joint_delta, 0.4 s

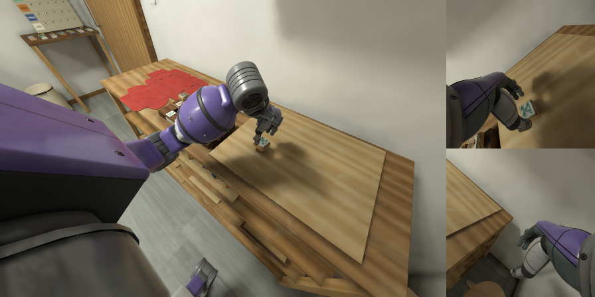R joints 68 54 -6 101 59 -90 5, 551 -371 951, 0 0 -100, 99 17 0, 46, tips 15 16 124, 23 77 125, 6 77 125, -10 40 66. L joints 63 34 -22 125 33 -101 32, 509 173 888, 0 0 -100, -99 10 0, 54, tips 15 -12 125, 24 -82 126, 7 -81 125, -10 -40 66. Torso joints 355. Base. Head 41 50. Camera 166 50 1230, 49 42 -77, 65 -76 0

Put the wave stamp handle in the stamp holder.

R500500500500500500500501t500500500i500499500m500499500r500500500 L474504496494488532493501t500499500i500500500m500500500r500500500 B500500500
